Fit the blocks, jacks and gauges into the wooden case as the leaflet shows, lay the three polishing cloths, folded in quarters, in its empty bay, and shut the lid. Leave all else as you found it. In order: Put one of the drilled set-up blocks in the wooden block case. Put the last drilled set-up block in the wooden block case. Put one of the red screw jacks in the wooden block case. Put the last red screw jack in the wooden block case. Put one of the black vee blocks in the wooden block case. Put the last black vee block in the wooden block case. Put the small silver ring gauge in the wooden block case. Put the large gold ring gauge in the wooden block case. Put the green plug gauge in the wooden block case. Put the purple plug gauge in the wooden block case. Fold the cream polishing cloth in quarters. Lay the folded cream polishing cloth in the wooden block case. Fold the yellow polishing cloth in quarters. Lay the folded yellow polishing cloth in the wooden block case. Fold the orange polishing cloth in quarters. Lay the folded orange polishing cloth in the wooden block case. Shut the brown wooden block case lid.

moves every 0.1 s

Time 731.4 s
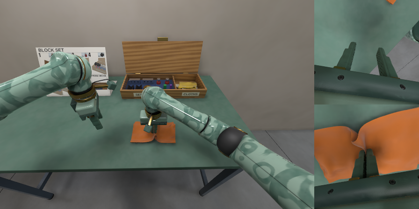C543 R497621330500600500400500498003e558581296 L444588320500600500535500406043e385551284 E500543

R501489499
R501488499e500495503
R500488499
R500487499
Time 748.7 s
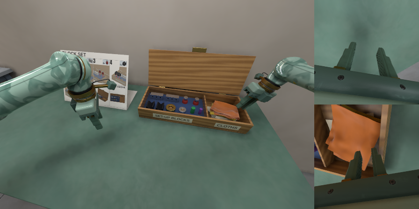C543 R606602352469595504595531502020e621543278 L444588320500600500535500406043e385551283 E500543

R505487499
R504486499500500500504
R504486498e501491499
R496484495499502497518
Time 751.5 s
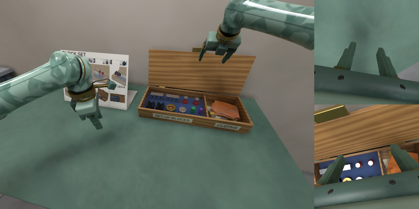C543 R565554385510585552598500480097e596518294 L444588320500600500535500406043e385551284 E500543

R485479529512500497500
R484478529512500497503
R484478529512500498500
R486479527512500498500
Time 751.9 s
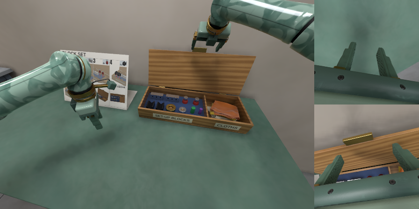C543 R558545398513575565598500480100e586517299 L444588320500600500535500406043e385551283 E500543

R491486517508500499500
hold
hold
hold
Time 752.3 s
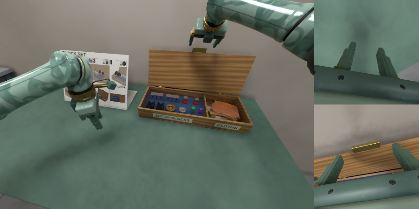C543 R556543401514571569598501480100e582517300 L444588320500600500535500406043e385551283 E500543

hold
R501506507501500499496
R502512513501499499492
R502515516
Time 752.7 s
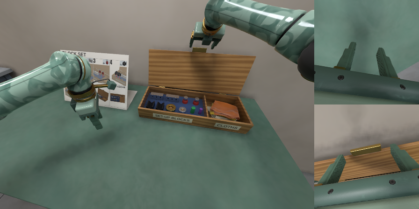C543 R557546405514571569598500481092e580519301 L444588320500600500535500406043e385551283 E500543

R502514515501500500497
R501510511501500500500
R501505506501500500497
R501504504500500500500
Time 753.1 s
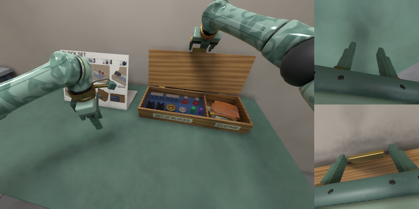C543 R558550409514570570598500481086e575522303 L444588320500600500535500406043e385551283 E500543

R501504504
hold
hold
R500499499
hold
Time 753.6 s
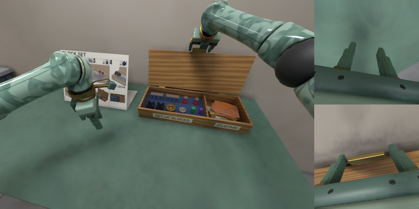C543 R558551410514570570598500481086e573523304 L444588320500600500535500406043e385551284 E500543

R500500500500500500496
hold
R500499499500500500496
R500499499500500500496
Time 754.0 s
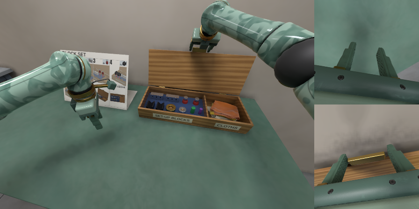C543 R558551410514570570598500481078e573523304 L444588320500600500535500406043e385551283 E500543

R500499499500500500496
R500500499500500500496
R500499499500500500496
R500499499500500500496
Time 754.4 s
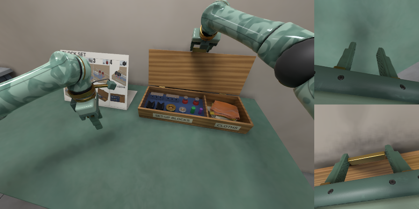C543 R558551410514571569598500481070e573523304 L444588320500600500535500406043e385551283 E500543

R501499499500500500496
R501499499501500500496
hold
R501499499500500500500
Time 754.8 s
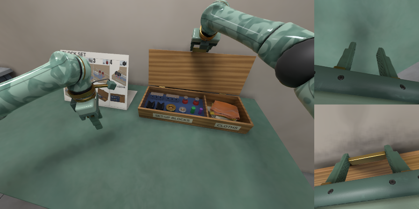C543 R558551410514570570598500481070e573523304 L444588320500600500535500406043e385551283 E500543

hold
hold
R502498495
R501496491
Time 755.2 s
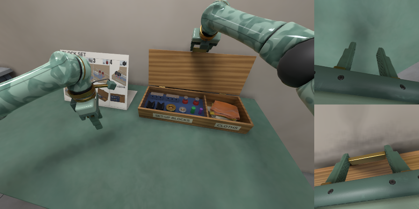C543 R558551409514570570598500481070e574523304 L444588320500600500535500406043e385551283 E500543

R501495487
R500495485e518492492
R500495483501501501500e520489491
R500495480501501501500e521493492
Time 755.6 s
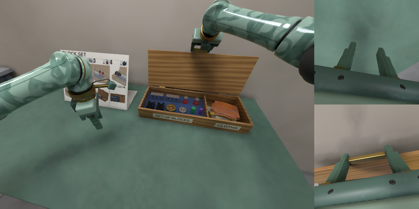C543 R556550403514569571598499482070e582520301 L444588320500600500535500406043e385551283 E500543

R500496478501501501500e521494492
R500496477
R500497476501501501500
R500498476
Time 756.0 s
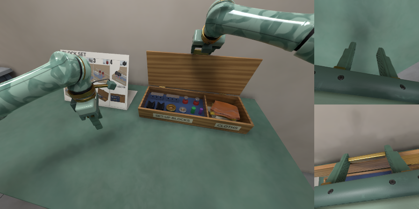C543 R554549394513568572599499483070e590518297 L444588320501600500535500406043e385551283 E500543

R500499476501502501500
R500500476
R500501476501502501500
R501502476
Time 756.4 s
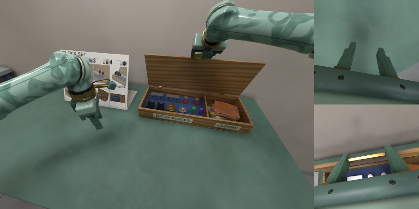C543 R552550385514566574598499482070e596516294 L444588320501600500535500406043e385551283 E500543

R501503476501501501500
R501504477501501501500
R501505477
R502506477501502501500e510496492
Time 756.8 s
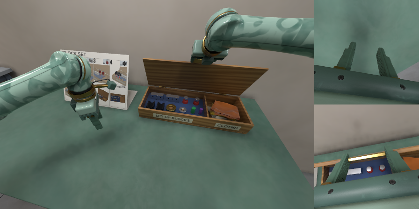C543 R550553375514565574598499482070e600516291 L444588320501600500535500406043e385551283 E500543

R502506479e509497493
R503505482501501501500e507497494
R504504485e506498495
R505503489
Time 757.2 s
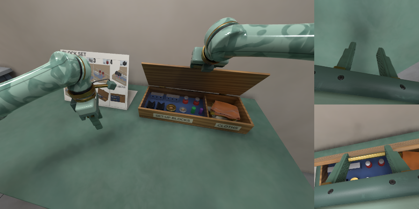C543 R549556369514564575598499482070e603514289 L445588320501600500535500406043e385551283 E500543

R505501493
R506499496
hold
hold
R505500496501502501500
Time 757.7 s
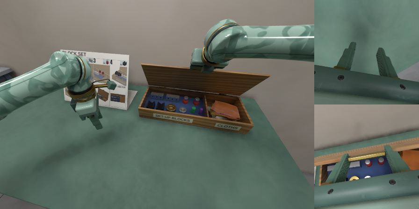C543 R549556368514564575598499482070e603514289 L445588320501600500535500406043e385551283 E500543

R503502492502503502500
R501504489
R500505488
R499508486501500500500
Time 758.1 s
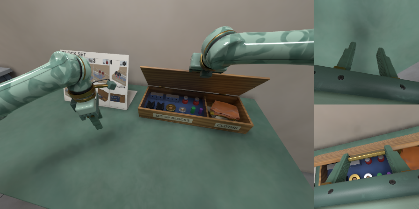C543 R547559364516563576598500480070e603514289 L444588320500600500535500406043e385551283 E500543

R499511483
R498514482501500501500
R498515483
R498516483501500501500
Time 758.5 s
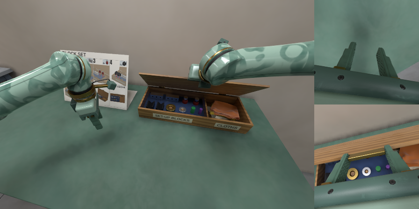C543 R546564357515562577598501480070e604516289 L444588320500600500535500406043e385551284 E500543

R498516485501501500500
R498517486501501500500
R498519487501500500500
R498520488
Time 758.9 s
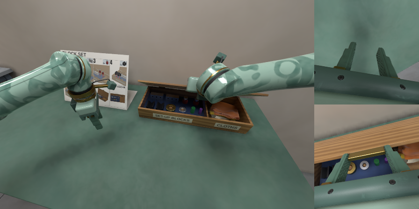C543 R544571351516560579598500480070e603518291 L444588320500600500535500406043e385551284 E500543

R498520489501500501500
R499521490
R499522491501501501500
R499522492501501501500
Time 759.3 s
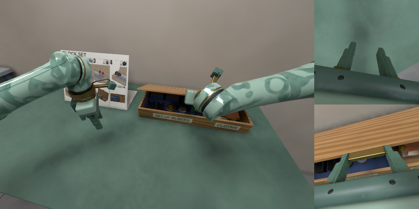C543 R543580346516558580598500480070e602522293 L444588320500600500535500406043e385551284 E500543

R498522494502501501500
R498523495e496511506
R499522496501500501500e496512505
R499520497501500501500
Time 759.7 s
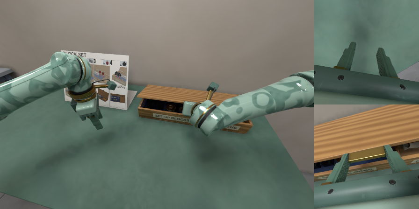C543 R543589342517557580598500480070e599527296 L444588320500600500535500406043e385551284 E500543

R499519498501500501506e499519504
R499516500e502522502
R499515501501500502500e502520501
R499512501502500502500e502517500
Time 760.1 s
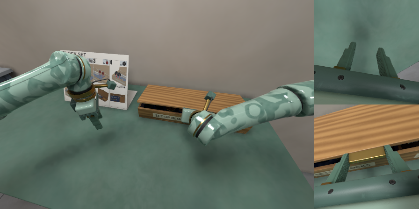C543 R542595341517555581598500480070e599534297 L444588320500600500535500406043e385551284 E500543

R499512502e503518499
R499511502e504517498
R499509503500500502500e504515498
R499508503e504515497
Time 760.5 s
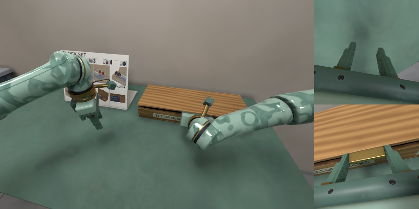C543 R542599340517555582598500479070e599542297 L444588320500600500535500406043e385551284 E500543

R499507504e503512497
hold
hold
hold
R499501504
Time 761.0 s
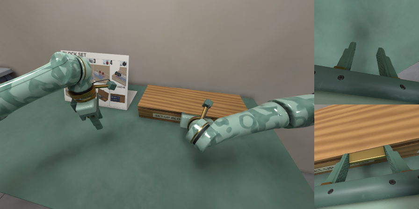C543 R542602340518555582598500479070e600545297 L444588320500600500535500406043e385551284 E500543

R499502503
R499503503
R499502502
R499502502
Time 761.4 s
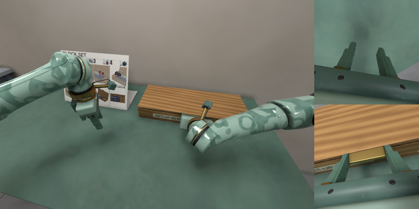C543 R542603340518555582598500479070e599546297 L444588320500600500535500406043e385551284 E500543

R499503502
R499503502
R499502502e503507498
R499501503
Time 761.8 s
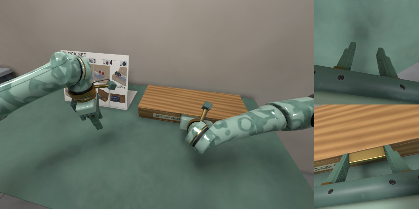C543 R542604340518555582598500479070e600548296 L444588320500600500535500406043e385551284 E500543

hold
hold
hold
R499501502501499501525
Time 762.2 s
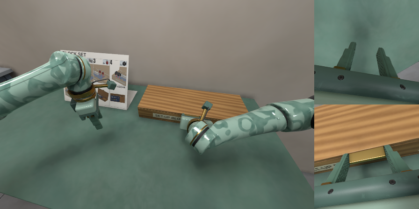C543 R542604340518555582598500479071e600548296 L444588320500600500535500406043e385551284 E500543

hold
R500501502500500501500
hold
R501499499500500501503
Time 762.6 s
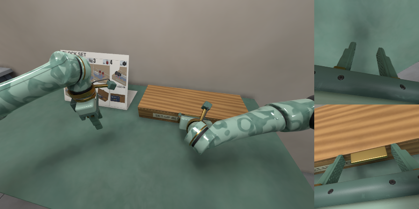C543 R541604340518554582598500479097e600549296 L444588320500600500535500406043e385551284 E500543

R500496493
R498492487500499501500
R497490484
R503489484497500501500e509502494
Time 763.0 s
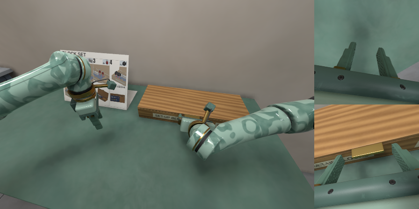C543 R541600334516555582598501480097e600549296 L444588320500600500535500406043e385551284 E500543

R514489483491500502500e523497485
R522488482487499502503
R525487481485499502500
R525486480485499503500
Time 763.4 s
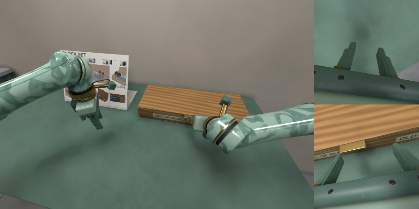C543 R550595326513570570598501481100e612544288 L444588320500600500535500406043e385551284 E500543

R524486481485500503500
R524487481485500502500
R524487482485499502500
R524486481485499503500
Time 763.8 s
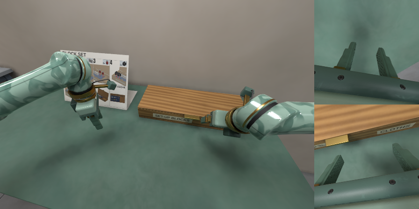C543 R560589318509584553598501481100e624538275 L444588320500600500535500406043e385551283 E500543

R524485479485500503500
R518489483489500502500
R509495491494500501500
hold
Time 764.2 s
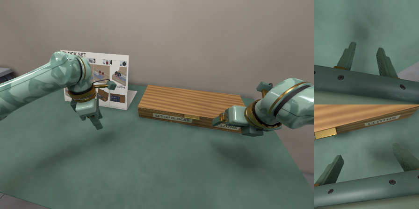C543 R566586313507591542598501481100e630535264 L444588320500600500535500406043e385551284 E500543

hold
hold
R500499500
hold
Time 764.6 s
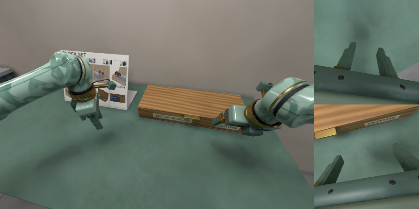C543 R566586313507591542598501481100e630535264 L444588320500600500535500406043e385551284 E500543

hold
hold
hold
hold
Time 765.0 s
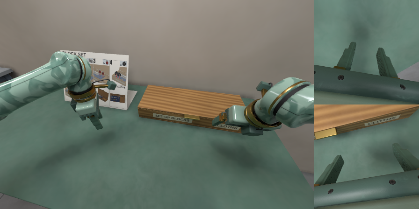C543 R566586313507591542598501481100e630535264 L444588320500600500535500406043e385551284 E500543

done
